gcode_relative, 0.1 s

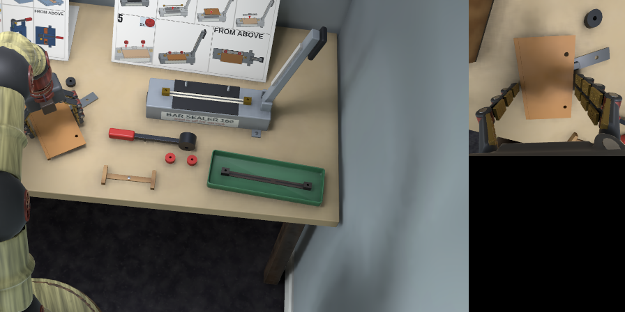R 646 -165 21, 1 -10 -99, 15 -98 10, 110. Camera -391 -116 1665, 44 -24 -86, -30 -95 11

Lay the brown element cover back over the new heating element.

G91 G1 X0.0 Y0.0 Z0.0 A0.0 B0.0 C0.0 S99.6
